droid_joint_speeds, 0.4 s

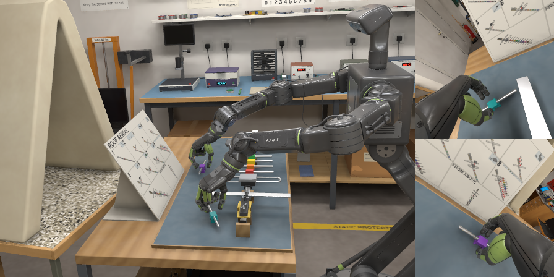R joints 81 2 -93 50 54 -60 61, 671 2 39, 0 0 -100, 100 -4 0, 32, tips 15 23 124, 23 70 125, 6 70 125, -10 40 66, -21 39 60. L joints 88 63 -100 90 57 -56 62, 572 406 62, 0 -1 -100, -93 -37 0, 28, tips 15 -25 125, 24 -69 125, 7 -68 125, -10 -41 66, -22 -39 59. Torso joints 411. Base. Camera 378 1609 683, 15 -94 -31, -99 -14 -5

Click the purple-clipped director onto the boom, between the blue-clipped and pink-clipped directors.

[0.00, 0.00, 0.00, 0.00, 0.00, 0.00, 0.00, 0.77, 0.000, 0.013, 0.000, 0.000, -0.013, 0.000, 0.000, -0.012, 0.000, 0.000, 0.000, 0.000, 0.000, 0.000, 0.000, 0.00, 0.00, 0.00, 0.00, 0.00, 0.00, 0.00, 0.70, 0.000, 0.000, 0.000, 0.000, 0.000, 0.000, 0.000, 0.000, 0.000, 0.000, 0.000, 0.000, 0.000, 0.000, 0.000, 0.000, 0.000, 0.000, 0.000]
